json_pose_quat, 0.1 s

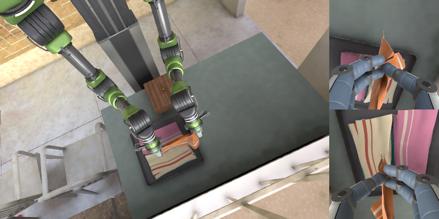R 563 -76 180, 0 0 -100, -100 5 0, 0, tips 0 -6 142, 12 8 144, -12 7 145. L 567 120 180, 0 -1 -100, 100 9 0, 0, tips 0 6 142, 12 -7 145, -12 -7 144. Base. Camera 819 45 1081, -43 -1 -90, 41 89 -20
{"right": {"position": [0.563, -0.076, 0.180], "rotation": [0.000, -0.690, 0.724, 0.000], "gripper": 0.000, "thumb": [0.000, -0.006, 0.142], "index": [0.012, 0.008, 0.144], "middle": [-0.012, 0.007, 0.145]}, "left": {"position": [0.567, 0.120, 0.180], "rotation": [0.002, 0.673, 0.739, -0.002], "gripper": 0.000, "thumb": [0.000, 0.006, 0.142], "index": [0.012, -0.007, 0.145], "middle": [-0.012, -0.007, 0.144]}, "base": [0.000, 0.000, 0.000]}

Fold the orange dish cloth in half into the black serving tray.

{"right": {"position": [0.564, -0.076, 0.180], "thumb": [0.000, 0.008, 0.135], "index": [0.012, -0.003, 0.140], "middle": [-0.012, -0.005, 0.139]}, "left": {"rotation": [0.003, 0.673, 0.739, -0.003], "thumb": [0.000, -0.006, 0.135], "index": [0.012, 0.004, 0.139], "middle": [-0.012, 0.003, 0.139]}, "base": [0.003, -0.033, 0.001]}
